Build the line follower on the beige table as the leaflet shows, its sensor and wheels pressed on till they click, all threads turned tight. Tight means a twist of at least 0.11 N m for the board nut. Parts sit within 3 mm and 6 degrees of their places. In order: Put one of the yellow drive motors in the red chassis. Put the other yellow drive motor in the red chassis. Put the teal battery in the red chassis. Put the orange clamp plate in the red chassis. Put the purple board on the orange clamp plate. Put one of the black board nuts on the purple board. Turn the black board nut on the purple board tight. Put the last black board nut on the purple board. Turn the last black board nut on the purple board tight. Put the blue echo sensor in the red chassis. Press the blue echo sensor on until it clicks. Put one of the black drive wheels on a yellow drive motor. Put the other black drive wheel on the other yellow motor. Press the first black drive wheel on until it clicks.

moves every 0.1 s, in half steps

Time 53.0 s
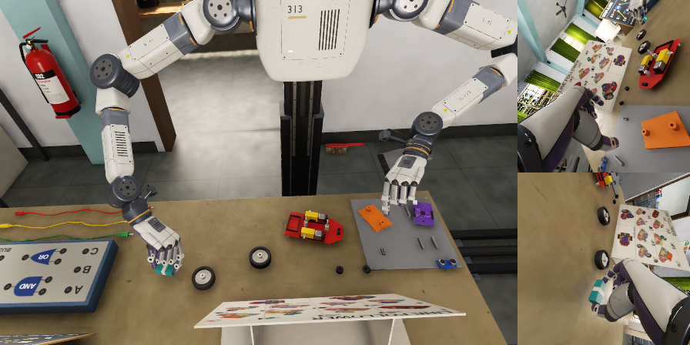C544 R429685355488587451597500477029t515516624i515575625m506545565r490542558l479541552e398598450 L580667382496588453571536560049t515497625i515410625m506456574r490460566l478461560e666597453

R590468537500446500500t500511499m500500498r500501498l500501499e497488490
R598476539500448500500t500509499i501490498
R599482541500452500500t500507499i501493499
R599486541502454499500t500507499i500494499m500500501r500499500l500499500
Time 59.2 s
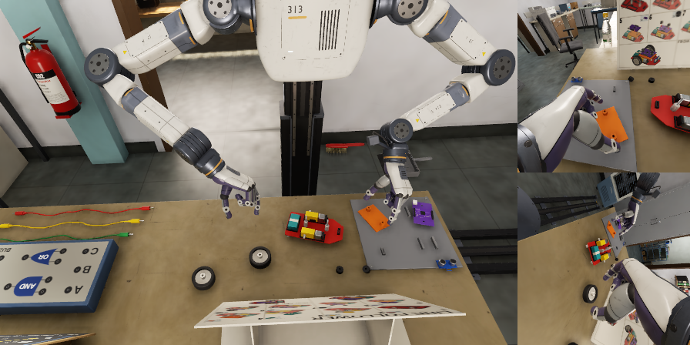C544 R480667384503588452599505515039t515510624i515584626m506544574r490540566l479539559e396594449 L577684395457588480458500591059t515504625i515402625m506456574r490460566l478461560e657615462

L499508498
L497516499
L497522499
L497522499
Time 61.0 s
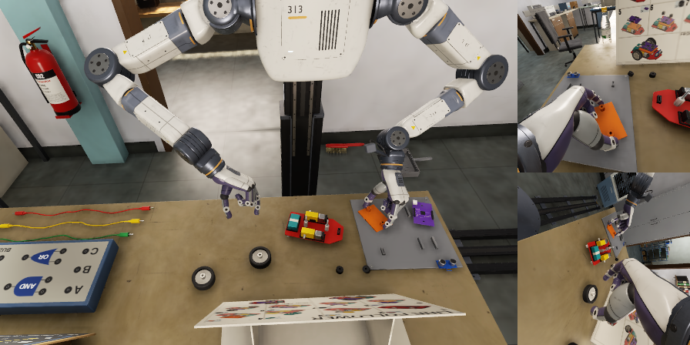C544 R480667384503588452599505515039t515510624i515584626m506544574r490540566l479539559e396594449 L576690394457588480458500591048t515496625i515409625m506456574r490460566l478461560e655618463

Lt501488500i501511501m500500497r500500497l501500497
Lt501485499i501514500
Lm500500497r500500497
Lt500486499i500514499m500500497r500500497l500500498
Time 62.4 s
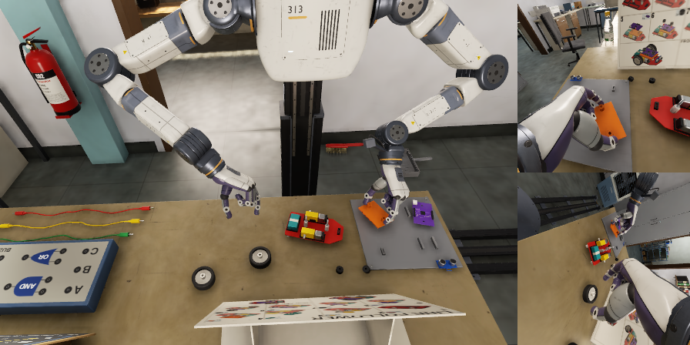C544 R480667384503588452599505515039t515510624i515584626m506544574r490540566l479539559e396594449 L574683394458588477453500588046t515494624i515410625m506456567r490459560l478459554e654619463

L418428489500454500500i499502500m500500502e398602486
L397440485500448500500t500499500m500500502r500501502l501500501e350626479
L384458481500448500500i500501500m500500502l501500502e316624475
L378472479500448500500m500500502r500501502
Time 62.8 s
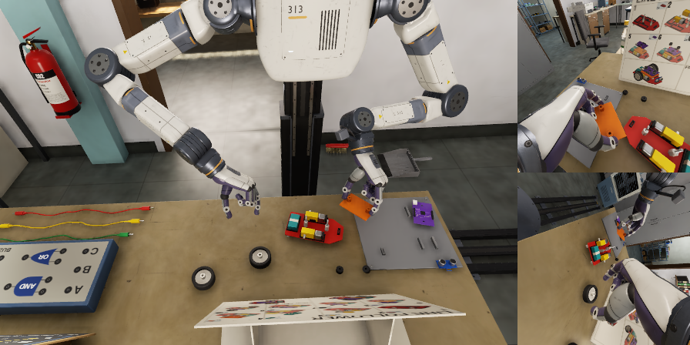C544 R480667384503588452599505515039t515510624i515584626m506544574r490540566l479539559e396594449 L557671390467588465427500569047t515495624i515410625m506456569r490459562l479460556e629640459

L376484480500446500500m500500502e279578494
L380496483500442500500e280548500
L404508488500448500500t501496501i500504501
L436518492500462500500
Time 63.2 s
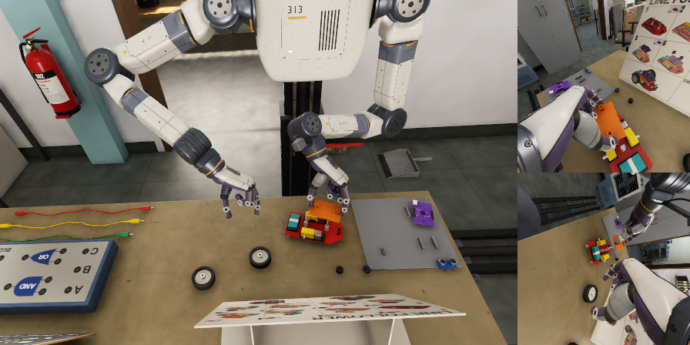C544 R480667384503588452599505515039t515510624i515584626m506544574r490540566l479539559e396594449 L537670387480588456409500541047t515495624i515410625m506456571r490460563l479460557e589651458

L470520496500478500500
L490514499t500492499i500508500m500500499r500499499l500500499
Lt500487499i501513500m500500497r500499498l500500498
L500500500t500484499i501516500r500500497
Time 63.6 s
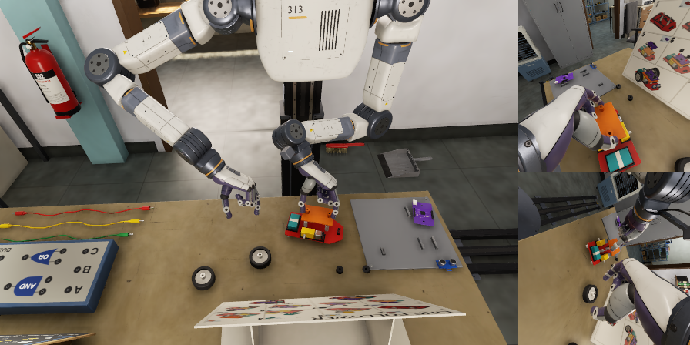C544 R480667384503588452599505515039t515510624i515584626m506544574r490540566l479539559e396594449 L531673386487588454404500528045t515493624i515412625m506456570r490459562l479460556e581651458

Lt500486500i501514500m500500497r500500497l501499498
Lt500490500i500510500m500500497l501499498
Lt500493500i500507500m500500497r500499497l500499498
Lt501495500i500505500
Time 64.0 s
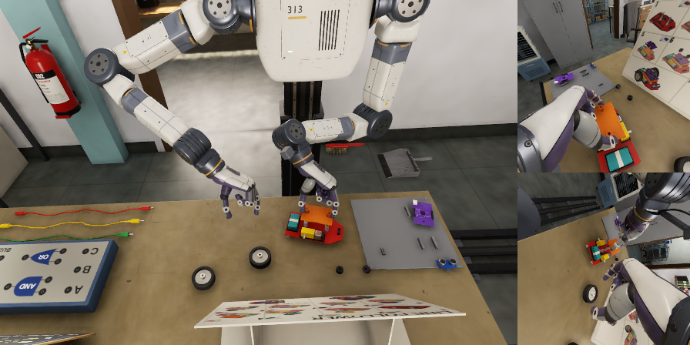C544 R480667384503588452599505515039t515510624i515584626m506544574r490540566l479539559e396594449 L531673386486588454404500528044t515493624i515412625m506456566r490459559l479459554e581651458

L499504498502500499500i500504500r500499499e500498488
L497506495505500497500t500496500i500504500m500500501r500500501l500501501e500498479
L498508492505500497500m500500502r500500502e496498481
L497506495506500499500t500497500i500504500m500500503r500500503l501501502e496498489
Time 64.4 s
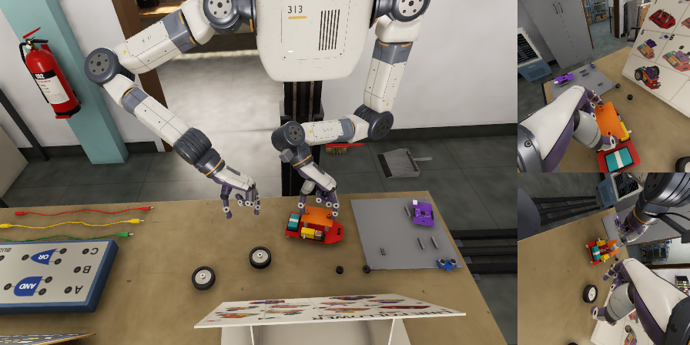C544 R480667384503588452599505515039t515510624i515584626m506544574r490540566l479539559e396594449 L531674385488589456404501528045t515494624i515411625m506456566r490459559l478460554e581651455

L498504497504498500500r500500502e498498488
L499502498i500503500m500500502r500501502l501500502e500498484
L500502500502500499500t500497500m500500502e503498489
Li500502500r500501502
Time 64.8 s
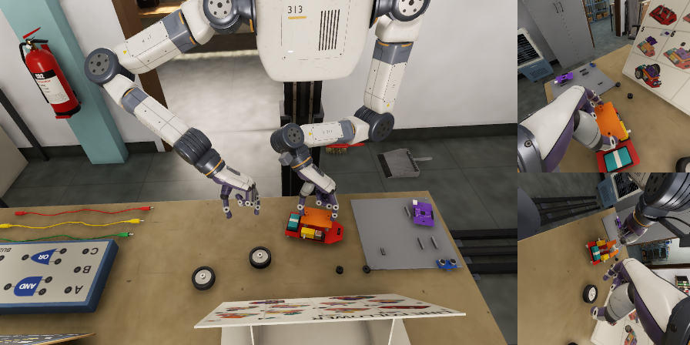C544 R480667384503588452599505515039t515510624i515584626m506544574r490540566l479539559e396594449 L530675385488590458404500528045t515494624i515411625m506456569r490459562l479460556e581650452

L500500500t500498500m500500502l500500501
hold
Lm500500502r500500501l500500501
hold
Lt500498500r500500501l500501501
hold
Li501502500
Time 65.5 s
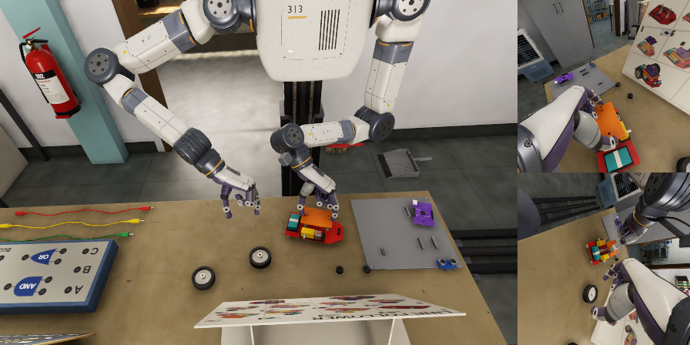C544 R480667384503588452599505515039t515510624i515584626m506544574r490540566l479539559e396594449 L530675385488590458404500528046t515494624i515410625m506456572r491460564l479461558e581650452

L500502500m500500501l500500501
L500508500502502499500r500500501
L500512500
L500514500
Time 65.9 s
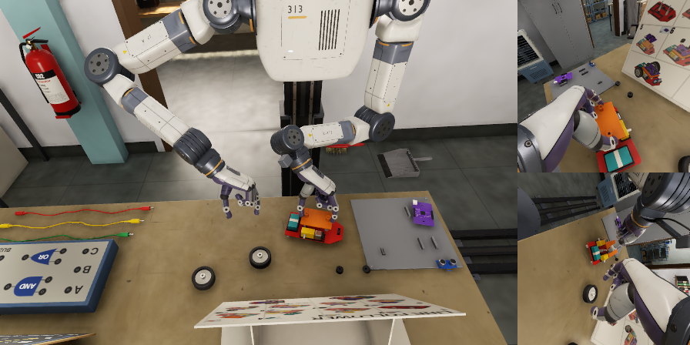C544 R480667384503588452599505515039t515510624i515584626m506544574r490540566l479539559e396594449 L530676385488590459404501529046t515494624i516410625m506456573r491460565l478461559e581650452

L500512500
L500512500
L500512500
L500514500
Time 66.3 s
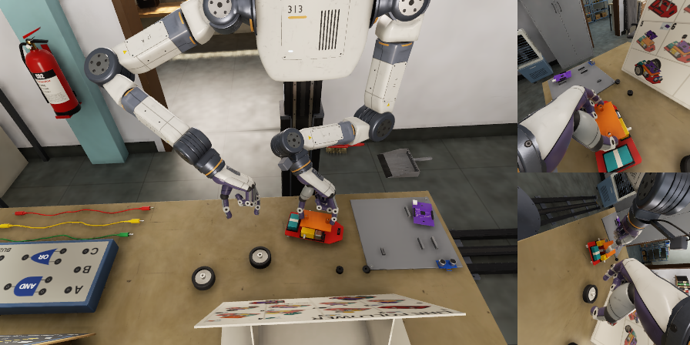C544 R480667384503588452599505515039t515510624i515584626m506544574r490540566l479539559e396594449 L530679385488590459404501529046t515494624i516410625m506456573r491460565l478461559e582650453

L500512500
L500512500
L500510500
L500508500
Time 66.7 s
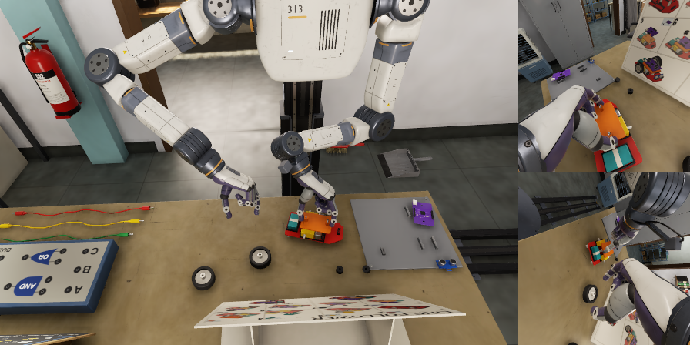C544 R480667384503588452599505515039t515510624i515584626m506544574r490540566l479539559e396594449 L530681385488590459404501529046t515494624i515410625m506456573r491460565l478461559e582650454

L500506500
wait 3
Lt500499500i500501500
Lt499500500i500501500
Lt500502500i500498500
Lt500505500i500496500
Lt500511500i500489500
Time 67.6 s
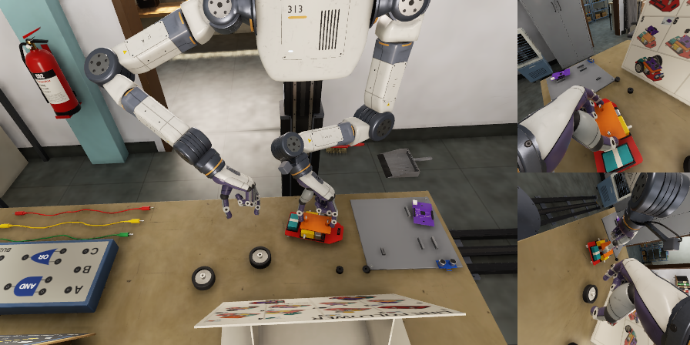C544 R480667384503588452599505515039t515510624i515584626m506544574r490540566l479539559e396594449 L530681385488590459404501529049t515496624i515408625m506456573r491460565l478461559e582650454

Lt500517499i500489500m500500501r500500501
Lt500511499i500491499l500500501
Li500497500
Lt500499500
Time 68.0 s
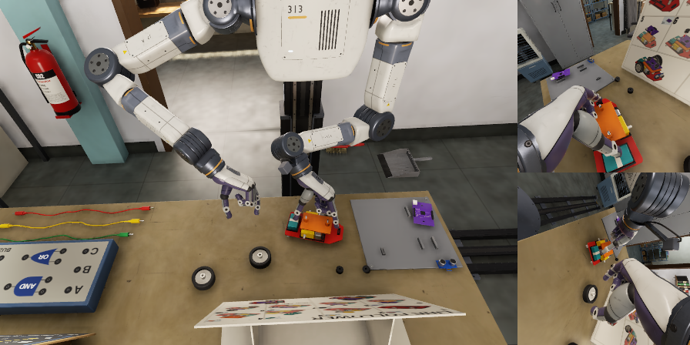C544 R480667384503588452599505515039t515510624i515584626m506544574r490540566l479539559e396594449 L530681385488590459404501529068t515509623i515396624m506456574r490460566l478461560e582650454

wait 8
L500498500
L505486502500504500500
L514464504498512501500
L538450506498528501500e572502494
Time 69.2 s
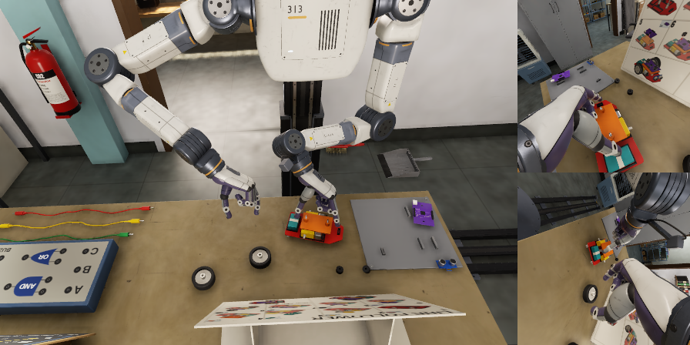C544 R480667384503588452599505515039t515510624i515584626m506544574r490540566l479539559e396594449 L531678385487590459405501532068t515509623i515396624m506456574r490460566l478461560e584650454

L570446506498548501500e629494496
L601454507500560500500e678478503
L616464510500564500500e701452515
L624476513498562501500e711422521
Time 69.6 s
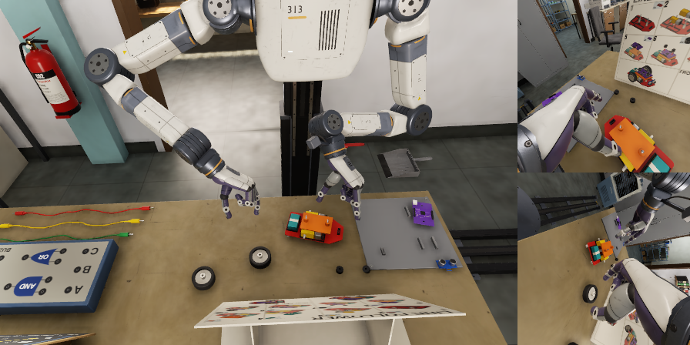C544 R480667384503588452599504515039t515510624i515584626m506544574r490540566l479539559e396594449 L548669387473590466423500564068t515509623i515396624m506456574r490460566l478461560e614646455

L621484512499558503500e708390523
L621492512499554503500e699356523
L623498511498554501500e679324521
L625504510498554501500e654300516
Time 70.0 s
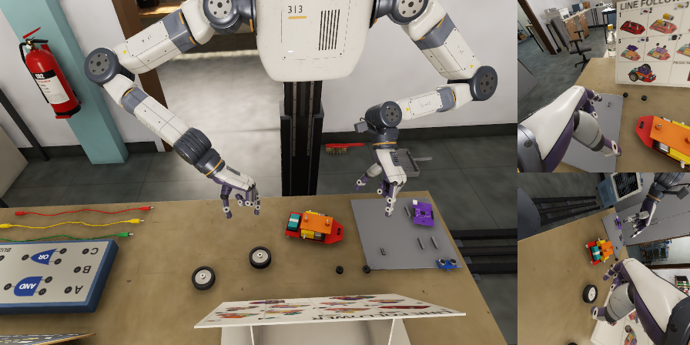C544 R480667384503588452599504515039t515510624i515584626m506544574r490540566l479539559e396594449 L571667390461589478452500588068t515509623i515396624m506456574r490460566l478461560e653620459

L625510510501554502500
L624518508501556502500
L621526507501558502500
L601526505501550502500
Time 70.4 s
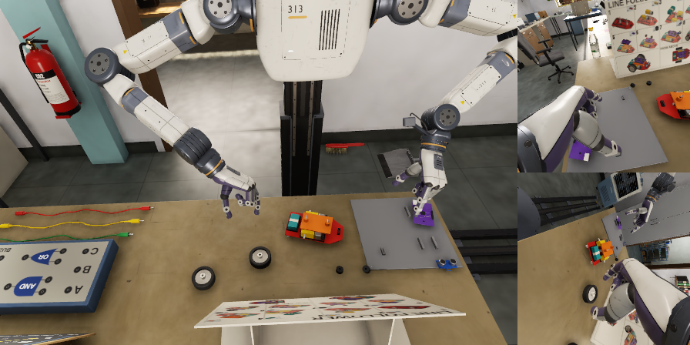C544 R480667384503588452599505515039t515510624i515584626m506544574r490540566l479539559e396594449 L594670392455589495489500599068t515509623i515396624m506456574r490460566l478461560e671584461

L566522504501534502500
L531516503501518502500
L517512502500512500500
L514512501500512500500
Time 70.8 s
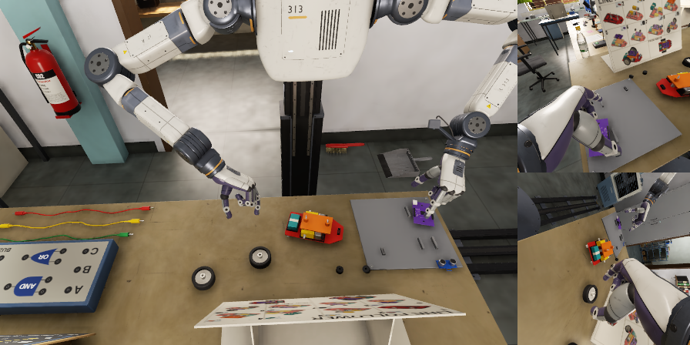C544 R480667384503588452599505515039t515510624i515584626m506544574r490540566l479539559e396594449 L603673394454588503506500600068t515509623i515396624m506456574r490460566l478461560e672578461

L516512500500512500500
L516512500500512500500
L516512500500512500500
L516512500500512500500
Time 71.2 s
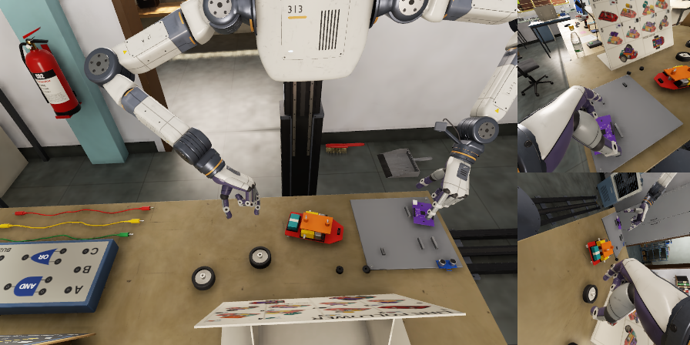C544 R480667384503588452599505515039t515510624i515584626m506544574r490540566l479539559e396594449 L607676394454588507515500599068t515509623i515396624m506456574r490460566l478461560e672577459

L513510499500512500500
L514510501500512500500
L514520501500512500500
L515538503502512499500e495516475
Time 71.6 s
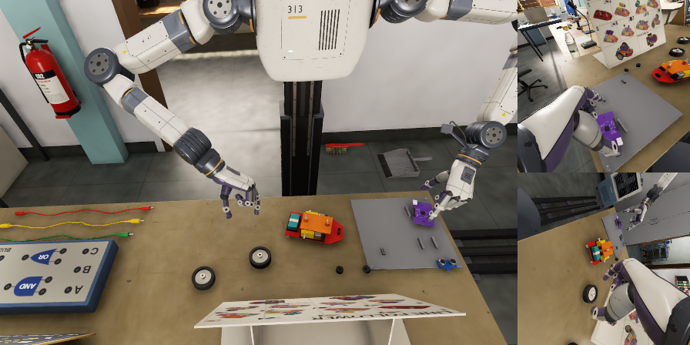C544 R480667384503588452599505515039t515510624i515584626m506544574r490540566l479539559e396594449 L609678394455588510523500597068t515509623i515396624m506456574r490460566l478461560e672577457

L510538501502510499500
L506520499
L501506502
hold
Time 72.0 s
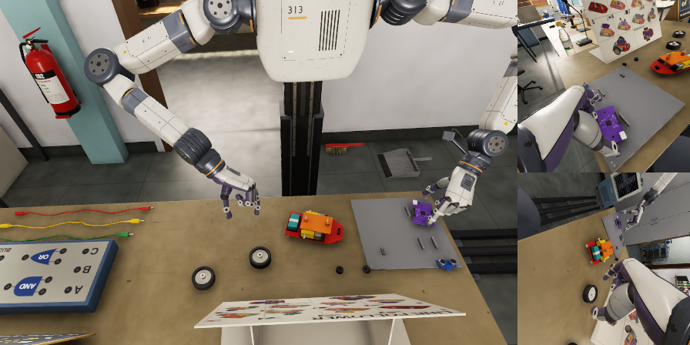C544 R480667383503588452599505515039t515510624i515584626m506544574r490540566l479539559e396594449 L611683394455589513527499596068t515509623i515396624m506456574r490460566l478461560e671579454

hold
hold
hold
hold
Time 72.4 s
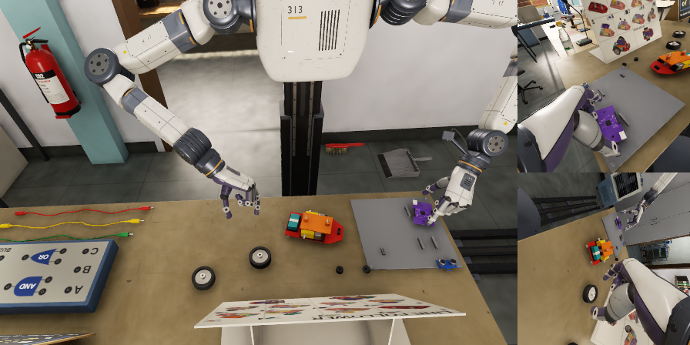C544 R480667384503588452599505515039t515510624i515584626m506544574r490540566l479539559e396594449 L611683394455589513527499596068t515509623i515396624m506456574r490460566l478461560e671579454

hold
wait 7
L500506500
L500514500
L497518499499500503500
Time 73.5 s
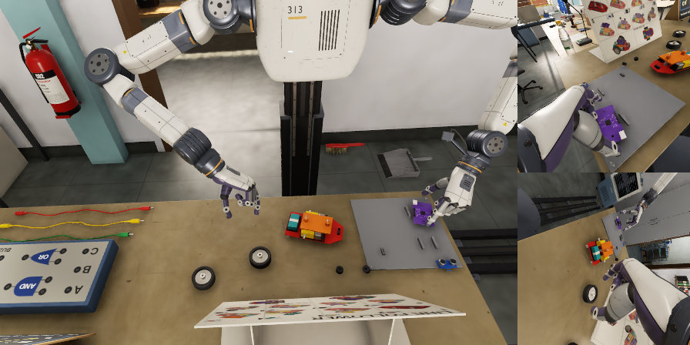C544 R480667384503588452599505515039t515510624i515584626m506544574r490540566l479539559e396594449 L611684394455589513527499596068t515509623i515396624m506456574r490460566l478461560e671580453

L499518498
L497518499
L500518500
L498516501
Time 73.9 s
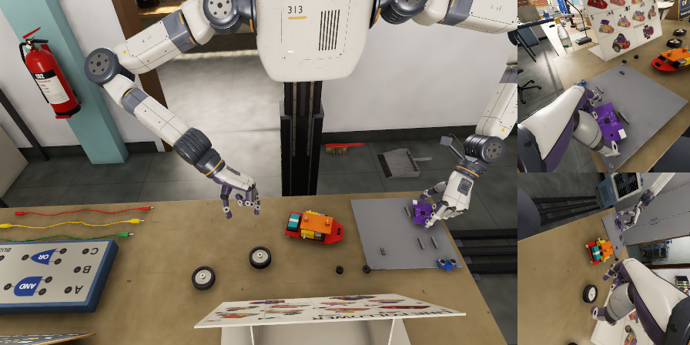C544 R480667384503588452599505515039t515510624i515584626m506544574r490540566l479539559e396594449 L610688394454588513527500596068t515509623i515396624m506456574r490460566l478461560e670583453

L499512498
L500510500
L500506500
hold
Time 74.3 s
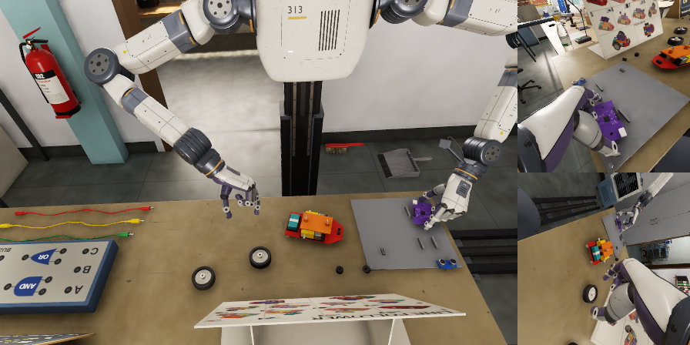C544 R480667384503588452599505515039t515510624i515584626m506544574r490540566l479539559e396594449 L610690394454588513527500596068t515509623i515396624m506456574r490460566l478461560e670585453

hold
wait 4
L500502500t500492501i500508501
Lt500491501
L500502500i500507501
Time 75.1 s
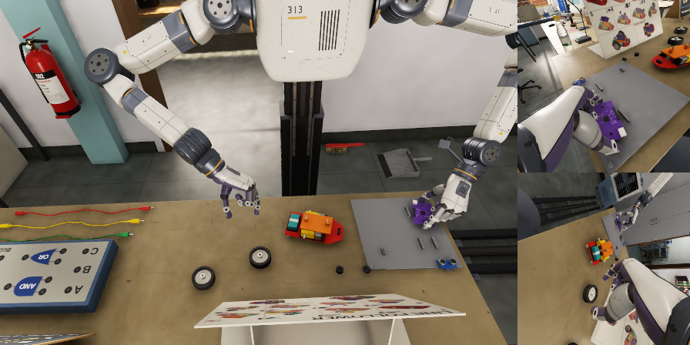C544 R480667384503588452599505515039t515510624i515584626m506544574r490540566l479539559e396594449 L610690394454588513527500596059t515503624i515403625m506456574r490460566l478461560e670585453

Lt500497500i500502500
Lt500493501i500507501m500500499r500500499l501500499
Lt500488501i500513501m500500497r500500497l501500497
Lt500485501i500515501
Lm500500497r500500497
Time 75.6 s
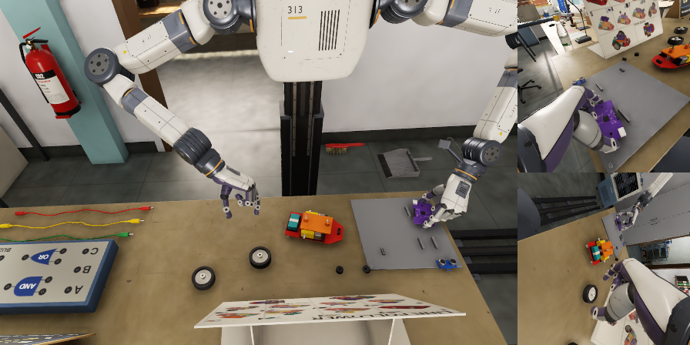C544 R480667384503588452599505515039t515510624i515584626m506544574r490540566l479539559e396594449 L610690394454588513527500596054t515500625i515406626m506456572r491460563l479461557e670585453

Lt501484501i501515501m500500497r500500497l501500497
Lt501485501i501514501m500500497
Lt501486501m500500497r499500497
Li500513501m500500497r499500497l500500498
hold
Li500514501m500500497r500499498l500499498
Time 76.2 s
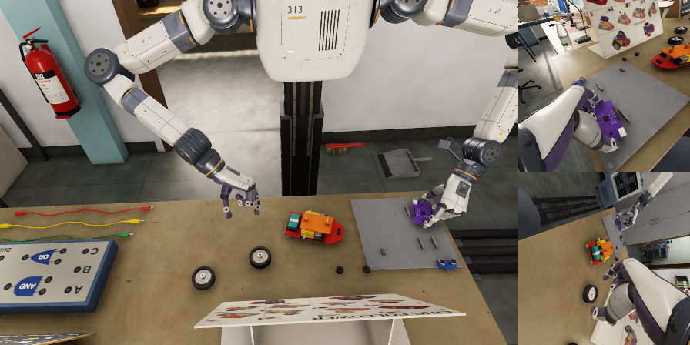C544 R480667384503588452599505515039t515510624i515584626m506544574r490540566l479539559e396594449 L610690394454588513527500596054t515500625i515406626m506456566r490460558l479461553e670585453

hold
L497488499500496500500
L490464499500488500500t500485500m500499498r500499499l500499499
L481456499500484500500
